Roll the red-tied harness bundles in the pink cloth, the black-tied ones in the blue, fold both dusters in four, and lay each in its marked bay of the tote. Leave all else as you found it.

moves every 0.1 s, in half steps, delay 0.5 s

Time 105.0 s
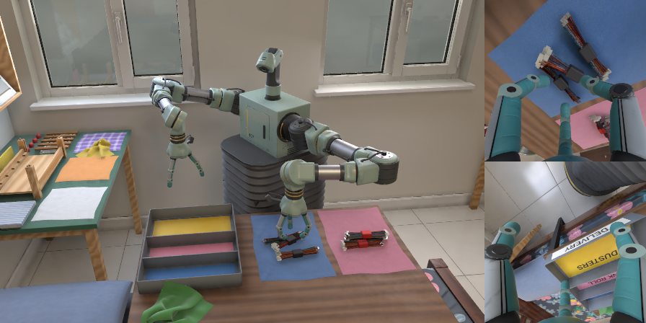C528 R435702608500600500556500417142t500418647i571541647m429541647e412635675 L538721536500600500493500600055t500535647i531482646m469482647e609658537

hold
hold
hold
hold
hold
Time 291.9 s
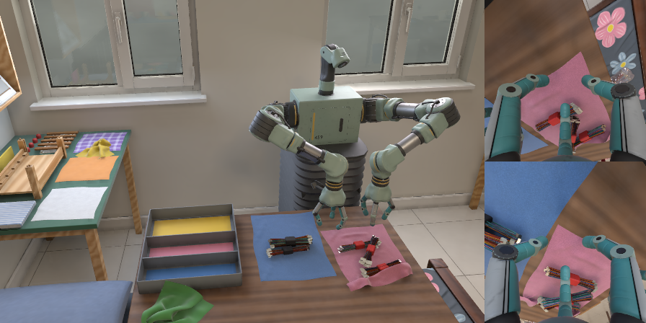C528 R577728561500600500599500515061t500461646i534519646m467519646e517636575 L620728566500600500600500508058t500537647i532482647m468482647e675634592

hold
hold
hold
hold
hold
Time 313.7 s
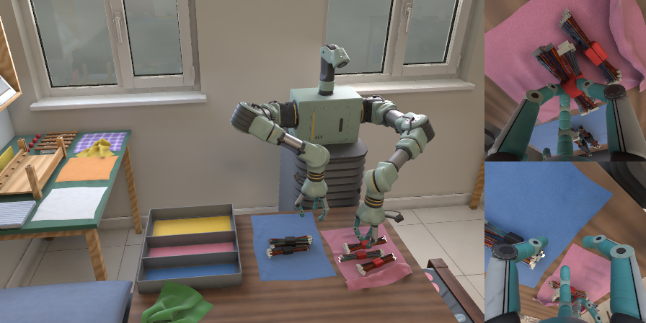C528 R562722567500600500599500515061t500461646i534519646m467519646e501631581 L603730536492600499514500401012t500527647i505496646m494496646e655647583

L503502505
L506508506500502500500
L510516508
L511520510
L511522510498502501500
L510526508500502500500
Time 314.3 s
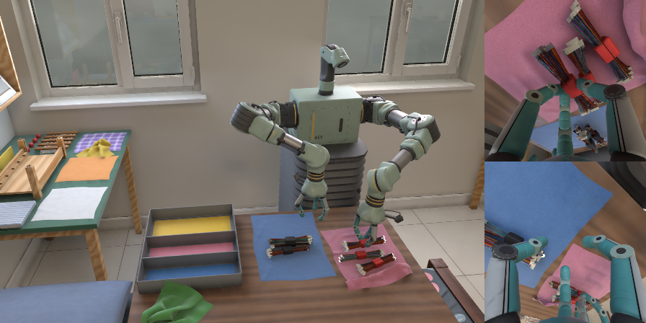C528 R562722566500600500599500515061t500461646i534519646m467519646e501631581 L603731537490600499513500401012t500527647i505496646m494496646e657647584

L508526505
L507524503502502499500
L505522504
hold
hold
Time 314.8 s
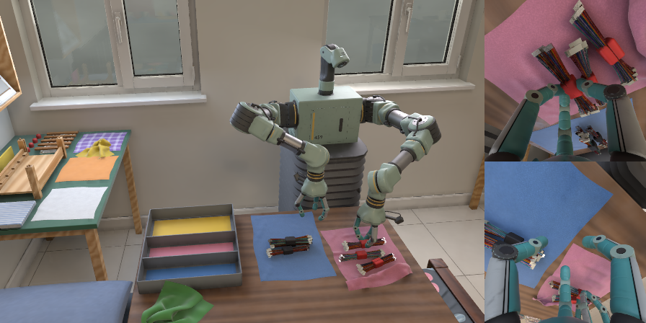C528 R561722567500600500599500515061t500461646i534519646m467519646e501631581 L604733539490599498511499401012t500526646i505494646m494494646e659648584

L500496504
hold
hold
hold
hold
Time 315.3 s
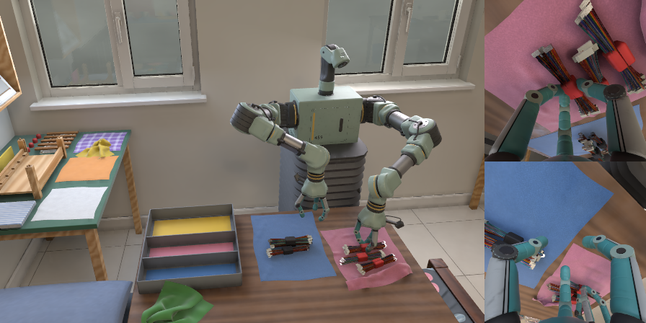C528 R562722566500600500599500515061t500461646i534519646m467519646e501631581 L605737539490600499510500401012t500527647i505495646m494495646e659651583

hold
L501496502
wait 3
L499498503m512508492
Lt500491496i496505495m505504495
Lt500499499i511496500m490496500
Lt500504500i521490501m480490501
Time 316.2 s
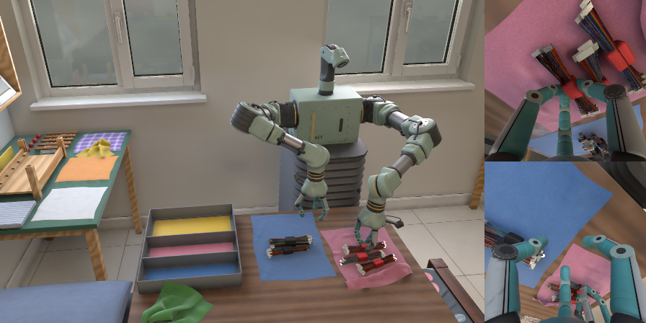C528 R562722566500600500599500515061t500461646i534519646m467519646e501631581 L605737539490599499510500401012t500527647i505495646m494495646e659651583

Lt500505500i523489501m479490501
Lt500505500i519491500m482491501
Lt500504500i508496500m493496500
Lt500502500i502499500
Lt500501500
Lt500499500
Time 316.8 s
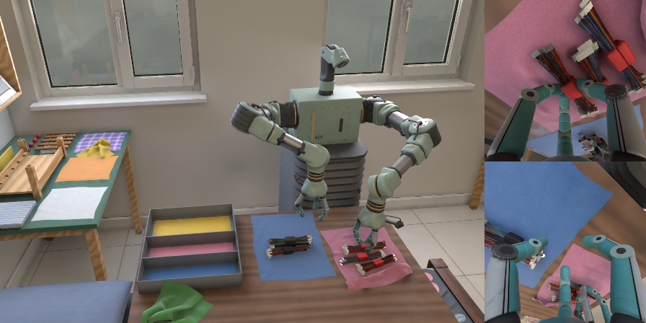C528 R562722566500600500599500515061t500461646i534519646m467519646e501631581 L605737539490599499510500401036t500529647i520488647m479488646e659651583

Li499500500
hold
hold
L501492502
L501484502
L501472502
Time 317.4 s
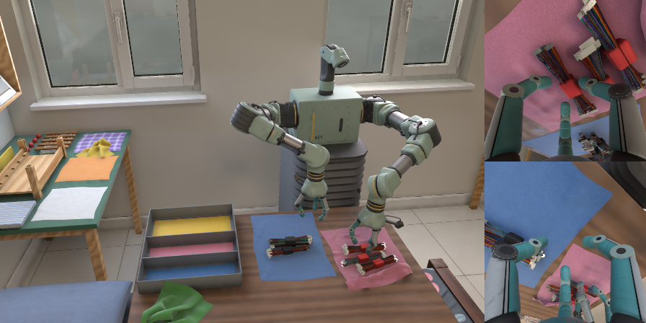C528 R562722566500600500599500515061t500461646i534519646m467519646e501631581 L605737539490600499510500401048t500532646i528484646m472484646e659651583

L502466503
L502466503
L502470503
hold
hold
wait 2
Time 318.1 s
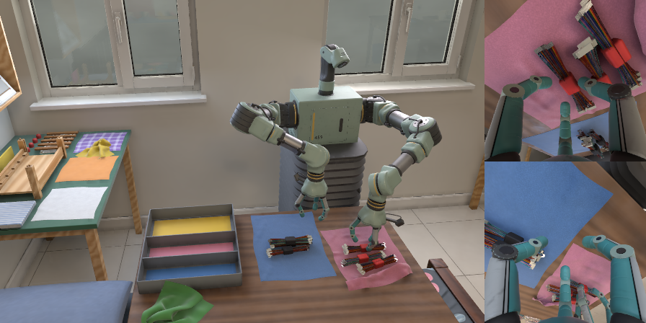C528 R562722566500600500599500515061t500461646i534519646m467519646e501631581 L605734539490599499510500401048t500532646i527484646m472484646e659648584

L499496498499498498500t500505500i504498500m497498500
L498496497t500513500i511494500m489494500
L496494493500498496500t500521500i518490500m482490500
L494494490501496494500t500525500i523487500m478487500
L494492487501496494500t500525500i525486500m476486500
L493492485501496494500t500524500i524486500m476486500
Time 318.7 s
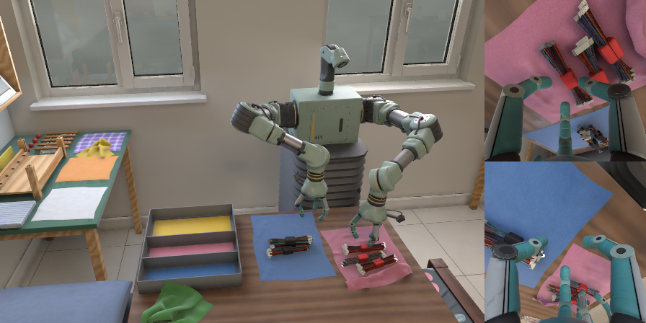C528 R562722566500600500599500515061t500461646i534519646m467519646e501631581 L605731539490599499510500401048t500532646i528484646m472484646e659647584

L493494485501496494500t500518500
L493494485501496494500
L492496484500496493500
L493496485500496493500t500501500
L493496485500496493500
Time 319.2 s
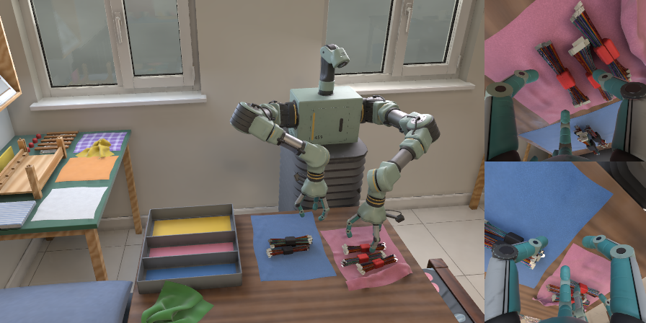C528 R562722566500600500599500515061t500461646i534519646m467519646e501631581 L604730536493600499512500401111t500563647i555468647m445468647e655646583

L493496485501494494500
L493496485500496496500
L493498485
L495498484499498498500
L495498484
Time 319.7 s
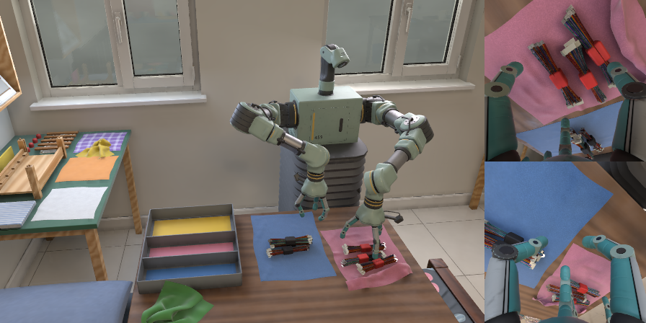C528 R562722566500600500599500515061t500461646i534519646m467519646e501631581 L602730533497600500515500401140t500578647i567461647m432461647e649647582

L495498484
L495498484
L493498485
L493500485
L493500485
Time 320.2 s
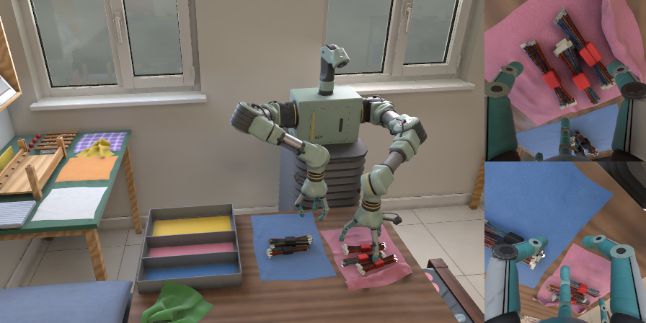C528 R561722566500600500599500515061t500461646i534519646m467519646e501631581 L601730530500600500517500402140t500578647i567461647m432461647e643649582

L494500487
L494500487
L496500486
L495502489
L497502492
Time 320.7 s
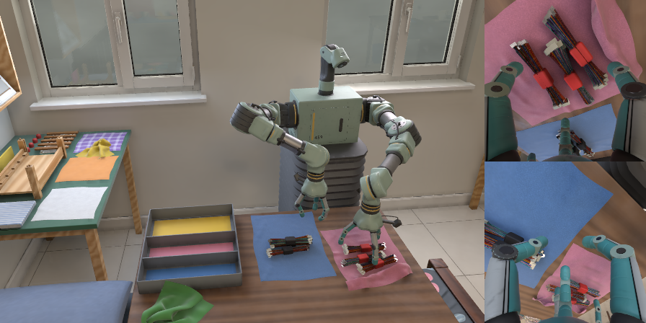C528 R561722566500600500599500515061t500461646i534519646m467519646e501631581 L600730526500600500518500402140t500578647i567461647m432461647e639652582

L500500496
hold
hold
hold
hold
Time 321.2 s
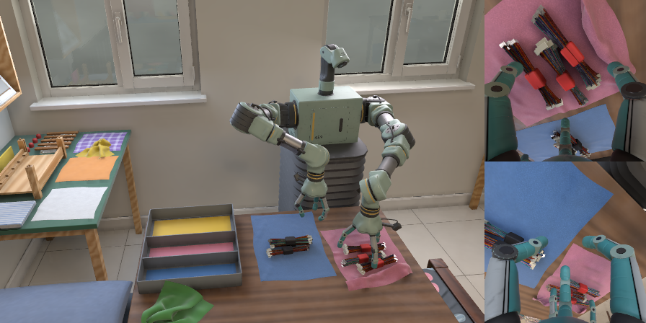C528 R561722566500600500599500515061t500461646i534519646m467519646e501631581 L598731522500600500518500402140t500578647i567461647m432461647e634655582

hold
hold
L503498505
hold
hold
L503496505
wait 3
Rt500491500i508505500m492505500 L515492512500494500500t500491500i493504500m507504500
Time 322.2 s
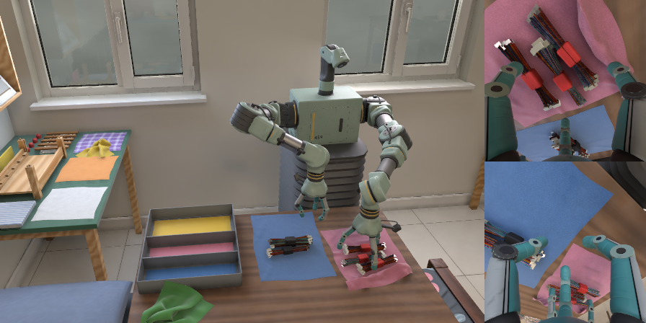C528 R561722566500600500599500515061t500461646i534519646m467519646e501631581 L598731522500600500518500402140t500578647i567461647m432461647e633655582

R502496499t500483500i515509500m485509500 L531486518500484500500t500488500i490506500m510506500
R502496496t500476500i521512500m478512500 L554476529500472500500t500489500i490506500m510505500
R503496491t500476500i524514500m476514500 L571470537500460500500t500493499i491505499m509505499
R505496485t500473500i524514500m476514500 L580470546500454500500t500496500i490505500m509505500
R506498480t500484501 L581472553500450500500t500496500i490506500m510506500
R509496473500502500500 L579474561500450500500t500494500i489506500m510506500
R514494467t500496499 L576476567500450500500t500492500i490506500m510506500
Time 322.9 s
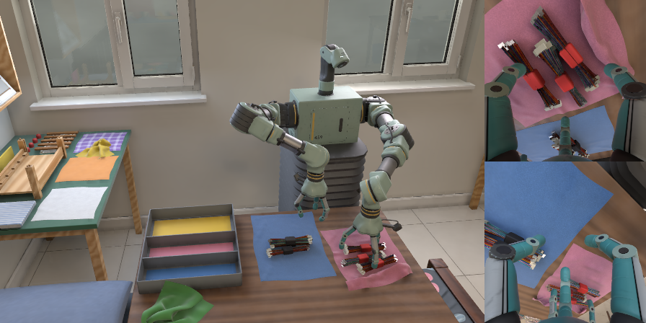C528 R561722566500600500599500515091t500445647i546527647m454527647e501631581 L601729524500600500524500403119t500567647i558466647m441466647e639652582

R519492459 L571480573501450502500t500492500i490506500m510506500
R525492453500502500500t500498499 L567482576501448502500t500492500i490506500m510506500
R528492447 L563486576503448501500t500492500i490506500m510506500
R531494445 L559488577502448499500t500492500i490506500m510506500
R534496442498502501500 L552492574502450499500t500489500i489506500m511506500
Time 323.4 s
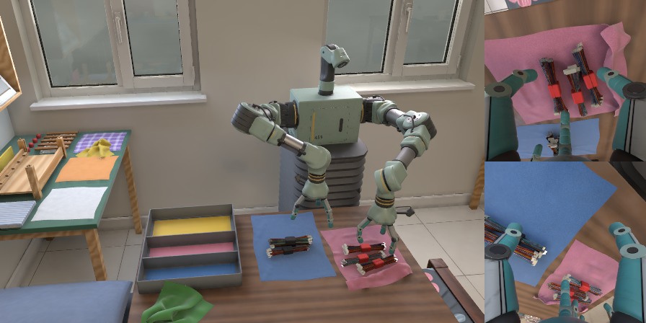C528 R563722562500600500599500514142t500421647i570541647m430541647e502631580 L616725533500600499553499415091t500558647i544475647m455474647e659642585

R536498441 L545494571500450500500t500488500i495503500m509505500
R539500439 L540496567500450500500t500488500i495503500m505503500
R544504439 L539500565500448500500t500488500m503502500
R550508437 L537500562502448499500t500498499i495503499m504502499
R554512437 L531502559500448500500t500495498i491505497m509505497
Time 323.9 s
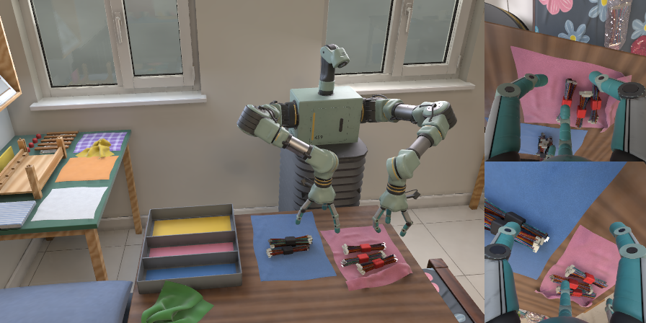C528 R568721551500600501599500513142t500419646i570541647m430541647e509633577 L628722547500600500579500438060t500546647i529483647m470482647e676635592

R558516434499500498500 L522504557501448502500t500499500i499501500m501501500e530494521
R562518437 L513506553500450500500t500493499i496502498m504502498e521498515
R565526439 L505508549500450500500t500499501i504498501m496498501
R568532442 L499510543500452500500t500499500i501500500m499500500
R563534450 L497512535500458500500t500500501i504498502m496498502
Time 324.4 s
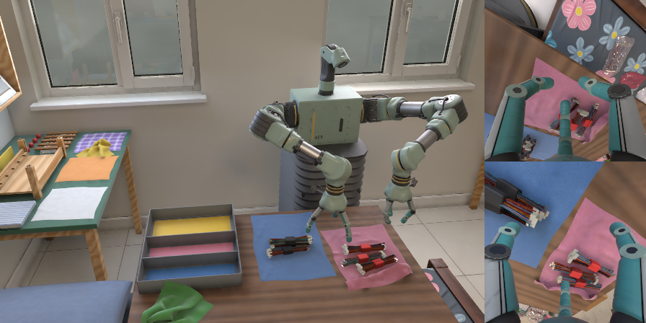C528 R577722539500600500599500512142t500419646i570541647m430541647e521637573 L636722560500600500595500468040t500533646i522487646m478487646e687633598

R552532462 L497512528501466502500
R534520478 L497508518500478500500
R516510492 Li501499500m499499500
hold
hold
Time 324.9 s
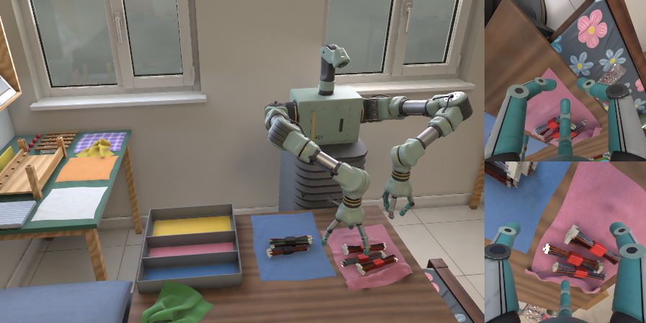C528 R589728527500600501599500512142t500419646i570541647m430541647e538646571 L637724568500600499600500501037t500529646i522487646m478487646e691633601

hold
hold
hold
R497498502 L496496500
R494498502
